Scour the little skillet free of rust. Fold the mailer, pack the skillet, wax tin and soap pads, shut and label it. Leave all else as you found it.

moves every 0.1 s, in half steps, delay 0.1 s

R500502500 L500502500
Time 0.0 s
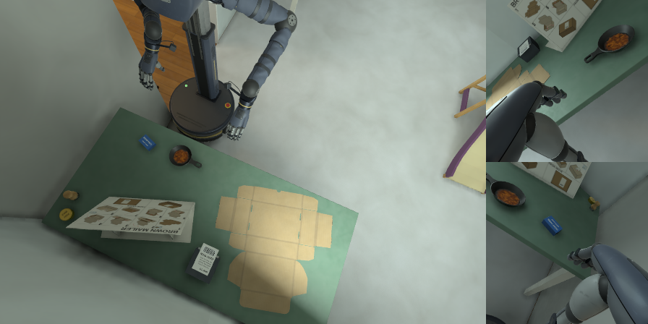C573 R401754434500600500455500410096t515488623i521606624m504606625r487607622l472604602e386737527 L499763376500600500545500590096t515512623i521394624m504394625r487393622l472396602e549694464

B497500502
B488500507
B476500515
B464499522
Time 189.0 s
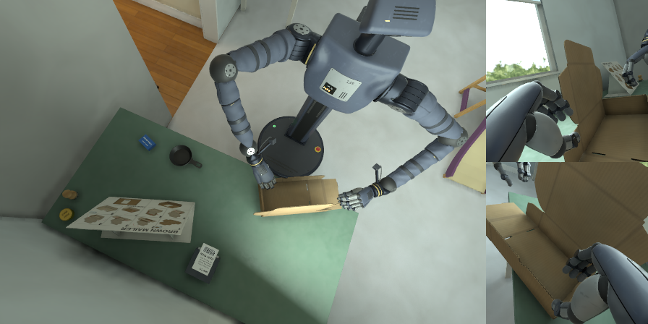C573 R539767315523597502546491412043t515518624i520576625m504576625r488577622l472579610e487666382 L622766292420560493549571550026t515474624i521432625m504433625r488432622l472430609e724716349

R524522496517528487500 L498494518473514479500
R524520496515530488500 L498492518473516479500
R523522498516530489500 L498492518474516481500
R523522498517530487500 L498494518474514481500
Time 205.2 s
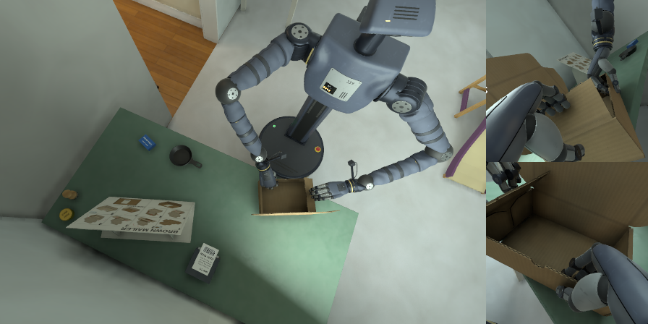C573 R550790315540591510512505401000t517539624i522551624m502550624r488550620l474548609e490690376 L595774300439578487577562516061t515492624i521416625m504415625r487414622l473412610e712725335

L479534496507500469500
L489540495507500469500i500500501
L495544497507500466500i500502500m500499500
L498546496507500466500m500499501
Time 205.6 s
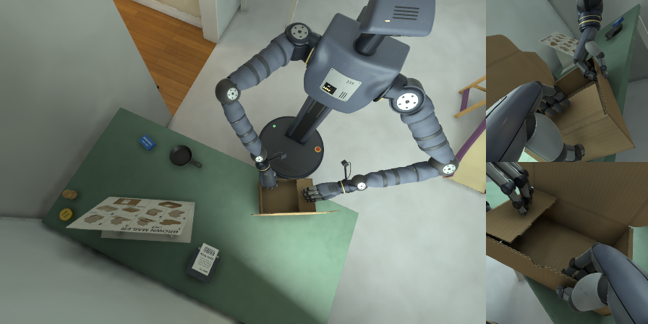C573 R550790315540591510512505401000t517539624i522551624m502550624r488550620l474548609e490690376 L591781300458590491588543519063t515492624i521412626m504415625r487414622l473412610e705716319

L500534496506500475500
Li500501500
L500510500
hold
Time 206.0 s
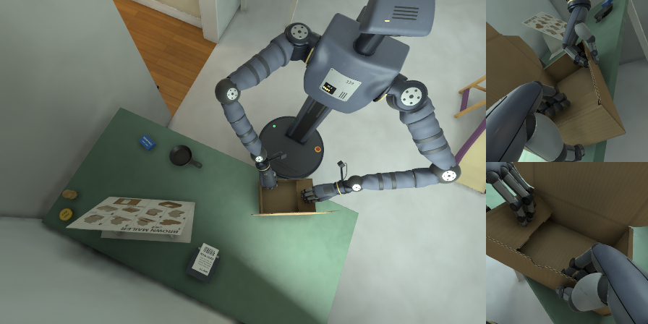C573 R550790315540591510512505401000t517539624i522551624m502550624r488550620l474548609e490690376 L592786300471595494593530520063t515492624i521414625m504413626r487414622l473412610e698709309

Lm501502500
Lt500498500i500501500m501501500r500502500
L498508492494502491500t500495500i500505500r500505500l500503500e492492490
L496508483483504478500t500495500m500500499r501500500e477480476
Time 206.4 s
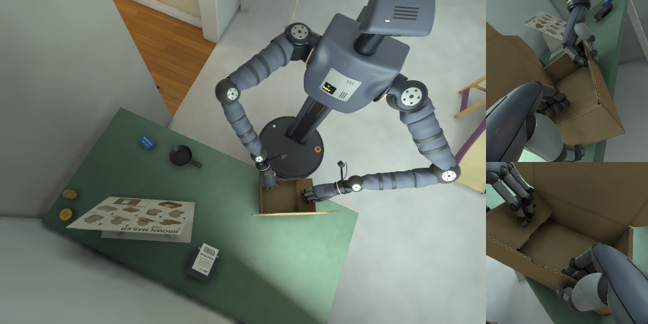C573 R550790315540591510512505401000t517539624i522551624m502550624r488550620l474548609e490690376 L592786300472596493594529520062t515491624i521414625m505413626r487415622l473412610e698709309

L496508476479504470500t500495500i499500500m499500500r500499500l500503499
L495508474479504470500t500496500l500503499
L497510475479504470500t500496500i499499500l500504500
L497512479479506470500t500496500l500505500
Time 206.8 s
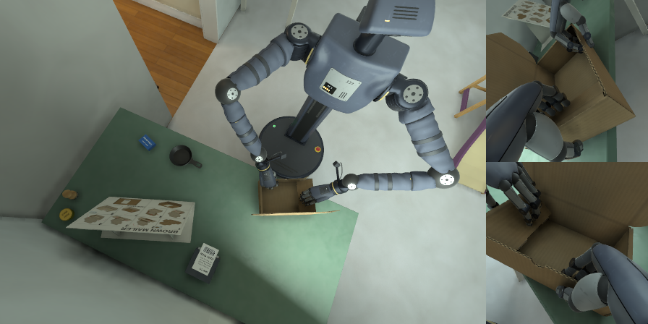C573 R550790315540591510512505401000t517539624i522551624m502550624r488550620l474548609e490690376 L592786295491597478598512513057t515485624i521413625m504413626r487415622l473417609e691705303

L496512481480508471500i500501500l500506500
L494512482480510471500t500497500i500501500
L500516486482508477500t500497500i500501500l500505500
L506520487486506482500i500501500l500505500
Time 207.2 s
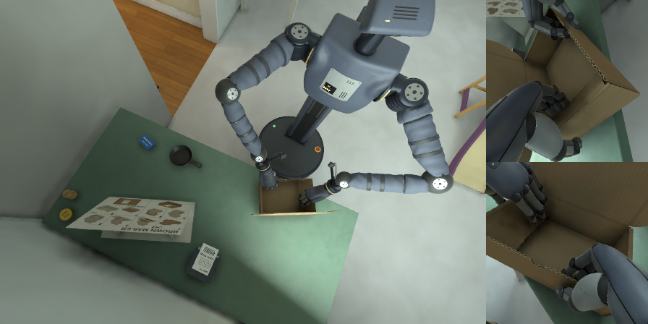C573 R550790315540591510512505401000t517539624i522551624m502550624r488550620l474548609e490690376 L592788291509593463600493506054t515482624i521412625m504413626r487414622l473424609e682703298

L510524487486506484500t500497500l500505500
L510524487488506485500l500505500
L507520493492504490500t500497500l500505500
Ll500505500
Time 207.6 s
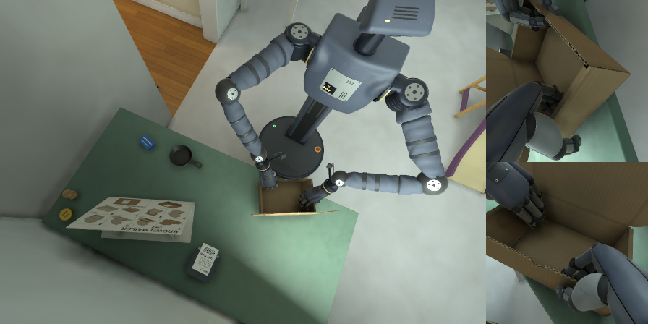C573 R550790315540591510512505401000t517539624i522551624m502550624r488550620l474548609e490690376 L595791289517587454598482503051t515479624i521411625m504413626r487414622l473430609e678704297

L499506497499500502500t500498500l500505500
Lt500498500l500505500
L499506497501500503500t500498500l500505500
L499506497501500503500t500497500l500505500
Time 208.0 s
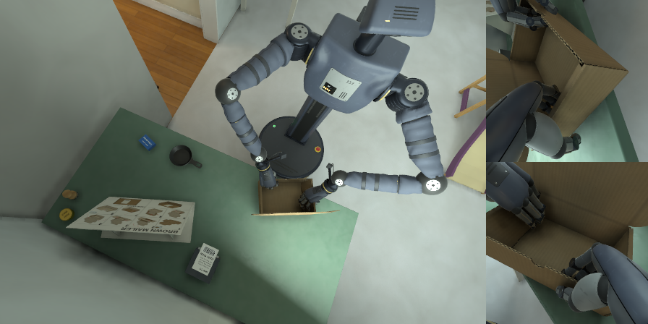C573 R550790315540591510512505401000t517539624i522551624m502550624r488550620l474548609e490690376 L595792289516587453599483503049t515476624i521411625m504413626r487414622l473436609e678705297

L502506497500500507500l500501500
L502506497500500514500t500497500l500499500
L505506496500500519500t500497500
L504506498501500522500
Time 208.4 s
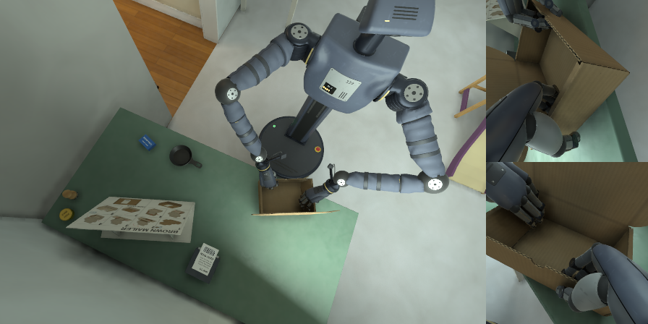C573 R550790315540591510512505401000t517539624i522551624m502550624r488550620l474548609e490690376 L595792289509588453600491503046t515473624i521412625m504413626r487414622l472436609e681706299

L504506498501500522500t500497500
L505506496500500519500
L505508496500500519500t499497500
L505508496501498522500l501502500e531512522
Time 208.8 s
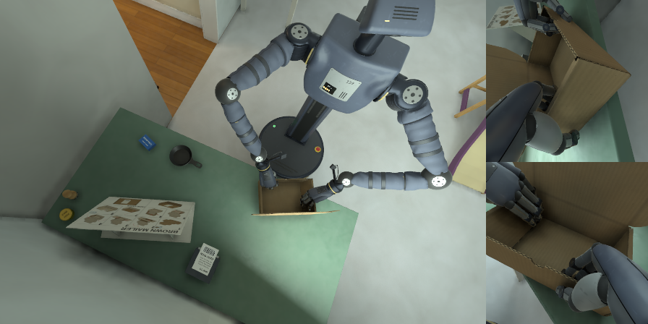C573 R550790315540591510512505401000t517539624i522551624m502550624r488550620l474548609e490690376 L595792289496588453600506502043t516470624i521412625m504413626r487414622l472433610e688709303

L505508496501498522500
L505508496499500521500t500498500l501503499
L505508496499500521500l500503499
L506508494501498522500t500498500l500503499
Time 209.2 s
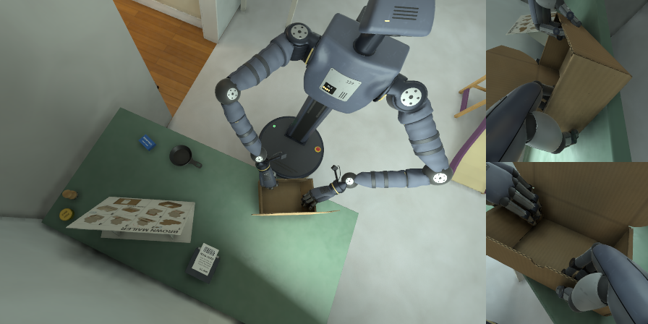C573 R551790315540591510512505401000t517539624i522551624m502550624r488550620l474548609e490690376 L595792289482586452598521502040t515468624i521413625m504413626r487414622l472430610e694713308

L505508496502498515500t501493497i500506500m500503499r500501500l500487499
L505506496t503479492i500514500m500507499r500503500
Lt505468484i499521498m500511498r500505500
Lt504470485i499521498r500505500l500497500
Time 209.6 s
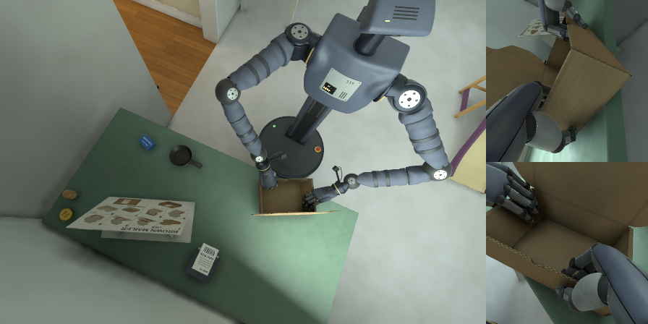C573 R550790315540591510512505401000t517539624i522551624m502550624r488550620l474548609e490690376 L596793289476585452596529503029t515462622i521418626m504417625r487416622l472418609e698717313

Lt504472486i499517497m500508499r500505499l500504501
Lt504476488r500505499l500504501
L488498500500500493500t502489496i500507499m500503500r500501500l500501500
L487498499499500478500t500500499i500501500m500499500r500498501l500498499
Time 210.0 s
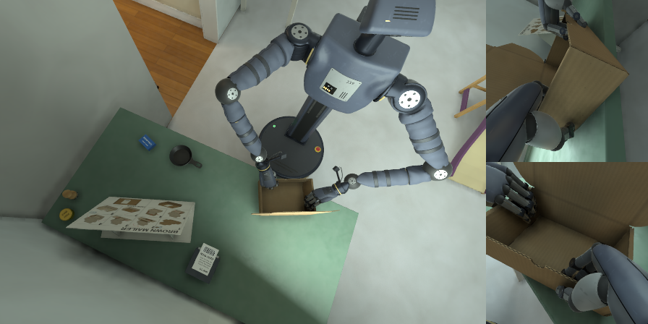C573 R550790315540591510512505401000t517539624i522551624m502550624r488550620l473548609e490690376 L596793289477585452596528503020t515457621i521422625m504422624r487421621l472420610e698717314

L485498498500502469500t500499499i500499500m500499500l500499499
R499526506 L488498497501502468500i500499500r500499500l500503500
L492500497502500466500i500501500m500502500r500503500l500505500
L492500497502500466500i500502500m500504500r500505500l500505500
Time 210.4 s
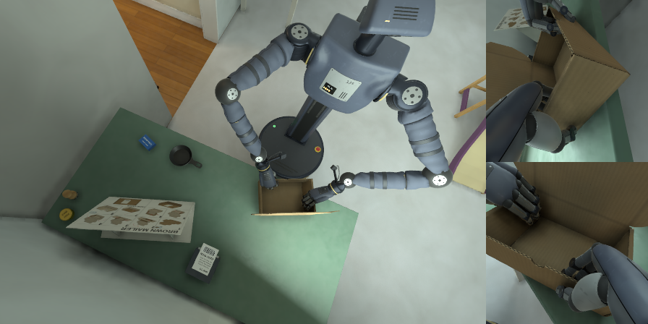C573 R550790315540591510512505401000t517539624i522551624m502550624r488550620l473548609e490690376 L595792288495588452600508503026t515462622i521420625m504421624r487420622l472420609e691711305

L492500497502500466500t500494498m500506500r500506500
L492502497501502465500t500493498i500503500r500506500
L494502499501502475500t500492497m500504499e454474476
L497502498500500488500t500491497m500504499
